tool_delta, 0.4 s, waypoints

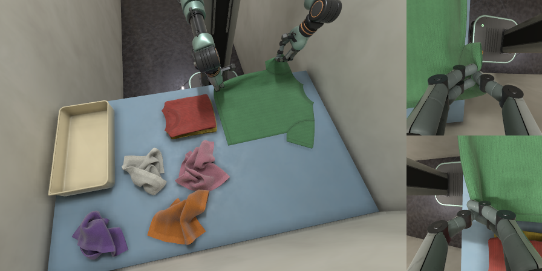R 69 686 554, 24 91 33, 27 26 -93, 0, tips 0 -1 143, 12 -3 146, -12 8 146. L 339 639 659, -27 96 11, -21 -17 96, 0, tips 0 6 146, 12 -4 147, -12 -5 147. Base. Camera 760, 0 92 40, 100 0 0

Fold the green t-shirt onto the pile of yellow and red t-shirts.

R501517493517498503500t500510495i500492496m500490496 L504465483488499499500t500471480i500523487m500524487 B500500500
